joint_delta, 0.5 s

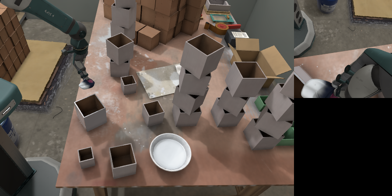R joints -73 39 99 42 -83, 236 456 962, 55 -25 -80, -73 33 -60, 0, tips 12 37 124, 23 45 124, 5 49 126. Torso joints 711. Base. Camera 780 -154 1709, -23 63 -74, 91 42 8

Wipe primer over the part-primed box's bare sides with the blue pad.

R504541479481511500t505517494i496492497m500493496 B500500500
